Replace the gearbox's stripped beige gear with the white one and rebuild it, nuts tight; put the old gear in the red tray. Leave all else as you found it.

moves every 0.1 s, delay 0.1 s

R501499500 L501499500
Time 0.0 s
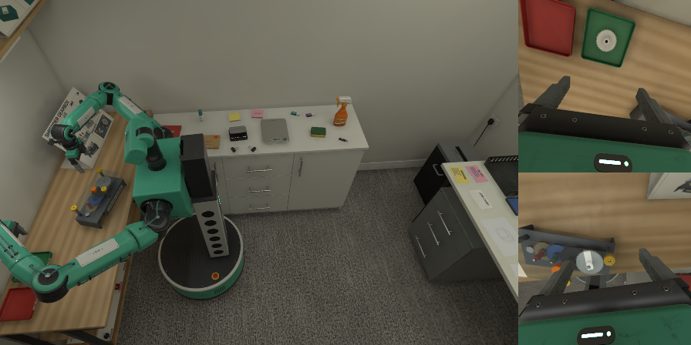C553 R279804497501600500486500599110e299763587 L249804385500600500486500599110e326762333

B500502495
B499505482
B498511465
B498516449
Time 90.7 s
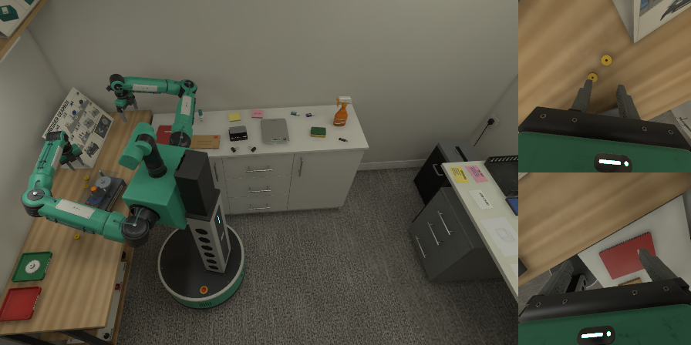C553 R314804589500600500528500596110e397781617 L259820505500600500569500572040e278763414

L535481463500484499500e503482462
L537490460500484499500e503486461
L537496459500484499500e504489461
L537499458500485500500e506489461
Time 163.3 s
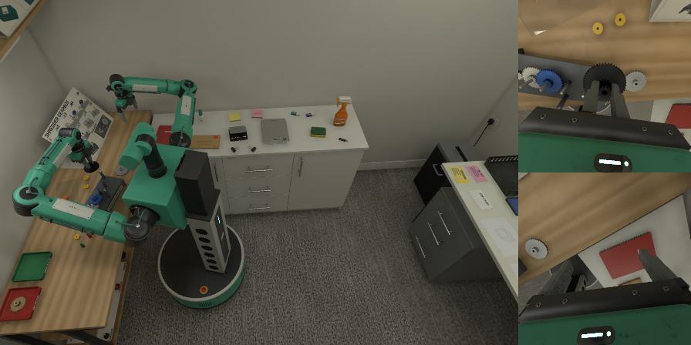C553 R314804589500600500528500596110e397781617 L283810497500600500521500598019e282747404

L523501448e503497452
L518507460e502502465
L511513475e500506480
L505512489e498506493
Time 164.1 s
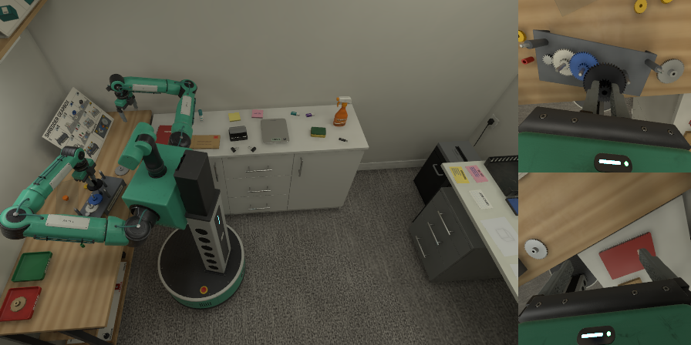C553 R314804589500600500528500596110e397781617 L293814474500600500520500598019e283747382

hold
L500505499
L500512499
L501514499
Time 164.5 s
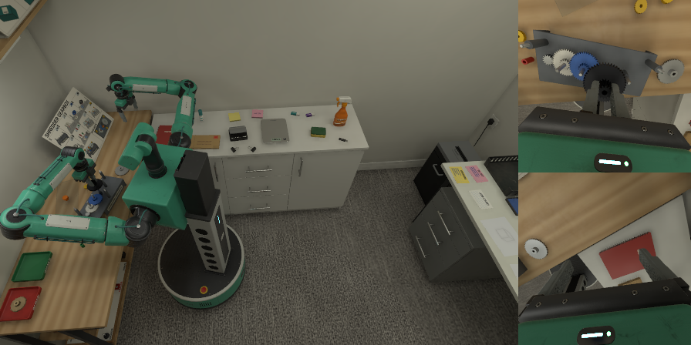C553 R314803589500600500528500596110e397781617 L292815474500600500520500598019e283747382

L501510499
L501505499
hold
hold
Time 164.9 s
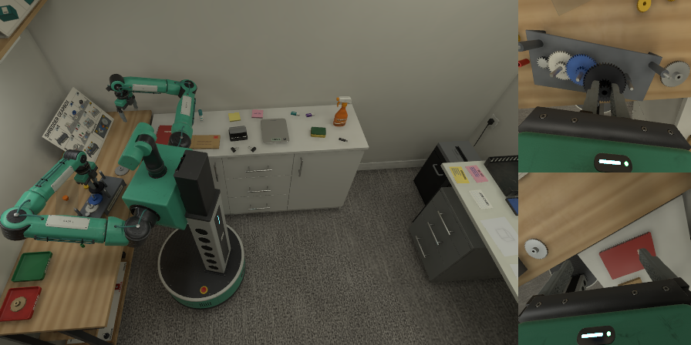C553 R314804589500600500528500596110e397782617 L292820474500600500520500598019e282750383

hold
L501505499
L501512499
L500516499
L500515499
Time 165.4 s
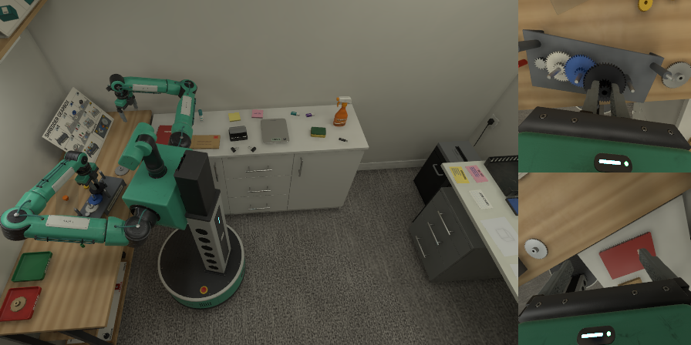C553 R314804589500600500528500596110e397782617 L292823474500600500520500598019e281751383

L501512499e497505502
L501508499e498502502
L501504499e499501501
hold
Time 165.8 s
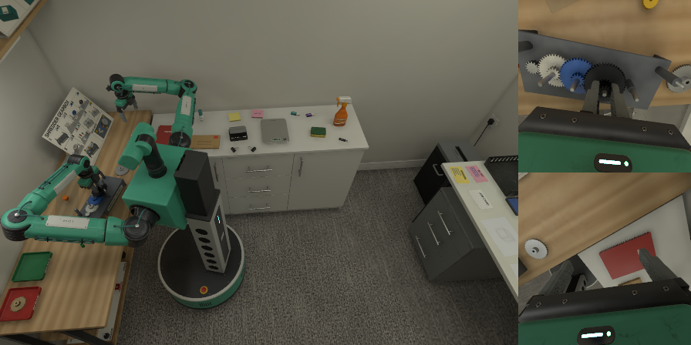C553 R314804589500600500528500596110e397781617 L292829474500600500520500598019e280753384

hold
hold
L501501499500500500512
hold
hold
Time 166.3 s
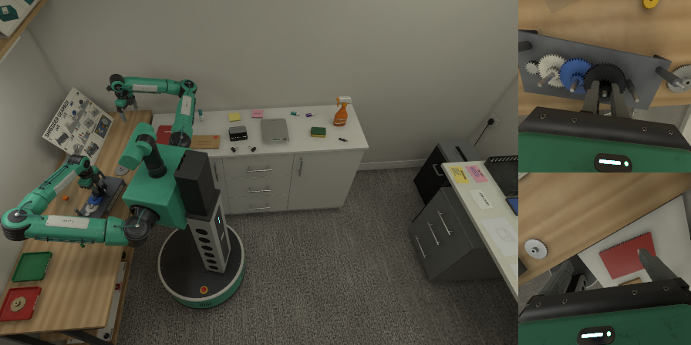C553 R314804589500600500528500596110e397781617 L292829474500600500520500598019e280753384

hold
L501498498
L501492498
L501485499500500500505
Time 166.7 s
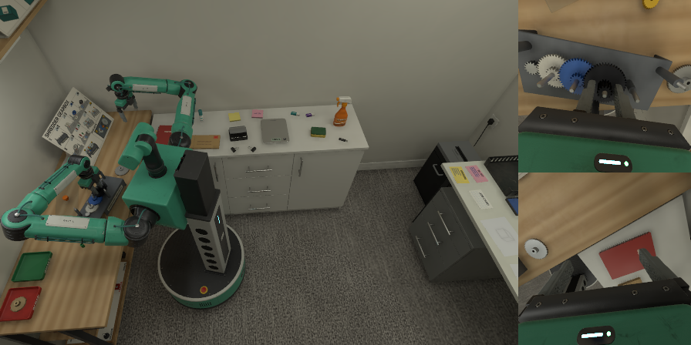C553 R314804589500600500528500596110e397781617 L292829474500600500520500598031e280753384

L500477499
L501472502
L503472515
L506477530e503488531
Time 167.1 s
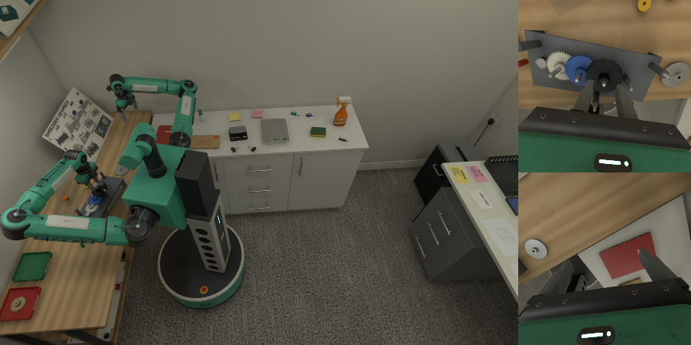C553 R314803589500600500528500596110e397781617 L292819475500600500520500598036e281750383

L508486544e502491544
L509495550e501497551
L509499552e502502554
L509500552501501500500e504504553
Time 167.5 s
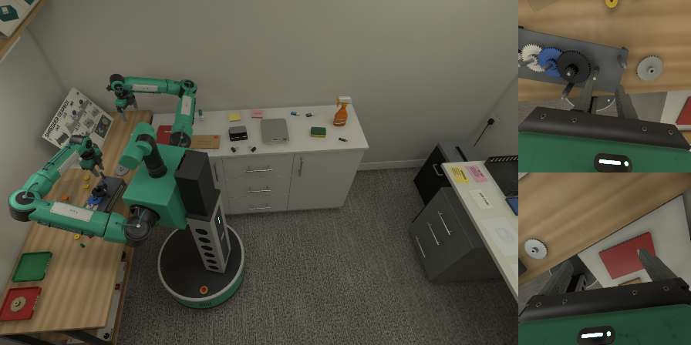C553 R314804589500600500528500596110e397781617 L296814494500600499520501598036e283746400

L509504552e506507553
L508510550e508510552
L507522544e507516547
L506533537e504522540
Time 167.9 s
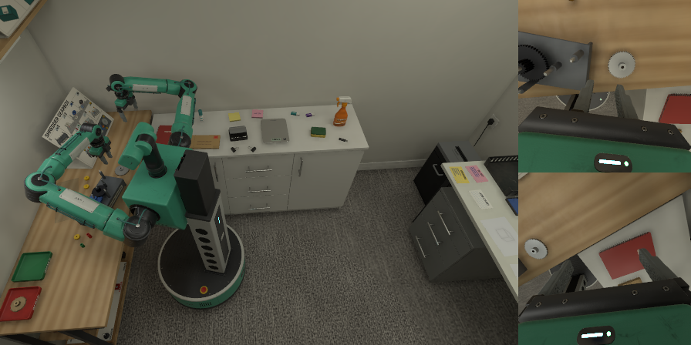C553 R314804589500600500528500596110e397781617 L299817516500600499521501598036e285748422

L504543524e500526530
L502547513e498526520
L501540504e497522511
L501529500e497516506
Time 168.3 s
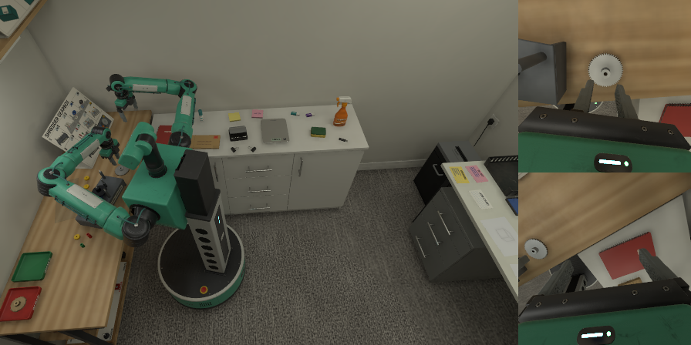C553 R314804589500600500528500596110e397781617 L301835525500600500521500598036e286758435

L501515499
hold
hold
hold
L500507499
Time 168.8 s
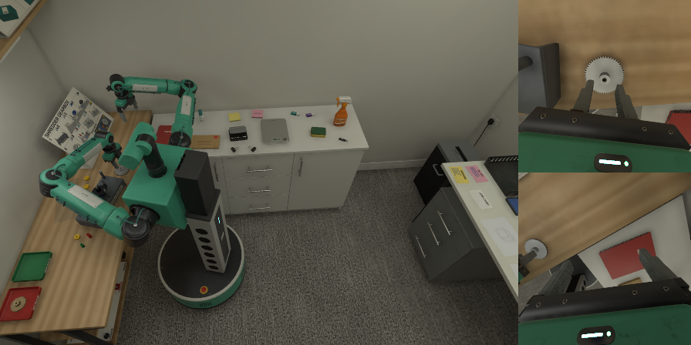C553 R314804589500600500528500596110e397781617 L301841525500600500521500598036e286762436

L500514499
L500518499
L501517499
L501514498
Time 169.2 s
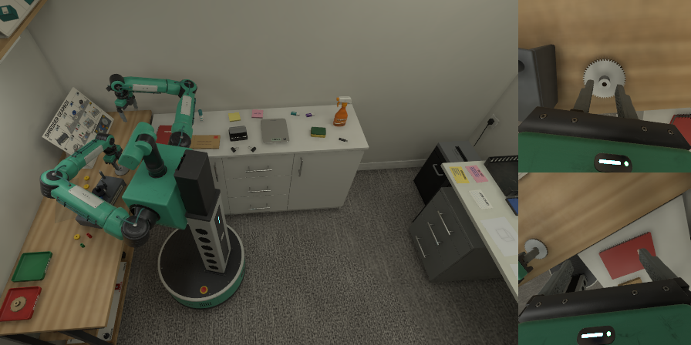C553 R314804589500600500528500596110e397781617 L300846525500600500521500598036e285764437

L501510499
L500505499
hold
hold
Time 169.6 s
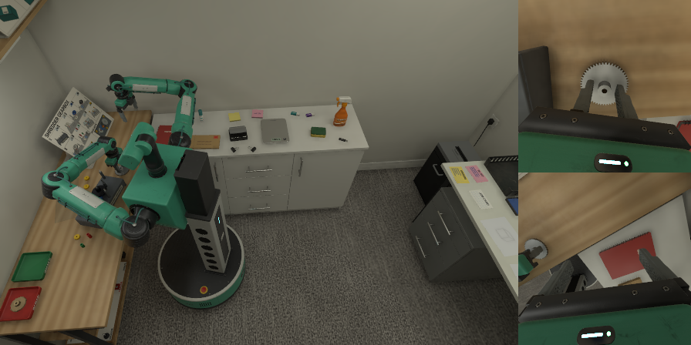C553 R314804589500600500528500596110e397781617 L300851525500600500521500598036e285767438

L501499499500500500464
hold
hold
hold
